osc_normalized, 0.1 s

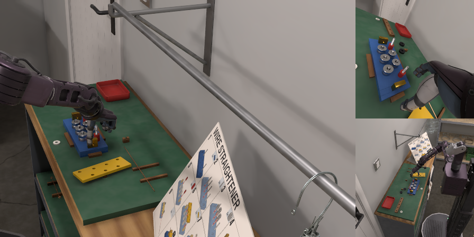R 400 -278 85, -4 9 -100, 85 52 2, 70, tips 13 -2 104, 20 80 105, 5 81 105, -8 34 55, -18 33 50. Base. Camera -47 -1505 841, 44 76 -47, 87 -48 3

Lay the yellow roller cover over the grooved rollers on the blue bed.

[-0.011, -0.046, 0.000, -0.009, -0.008, 0.152, -0.74, 0.000, 0.000, 0.000, 0.000, 0.000, 0.000, 0.000, 0.000, 0.000, 0.000, 0.000, 0.000, 0.000, 0.000, 0.000, 0.000, 0.000, 0.000]
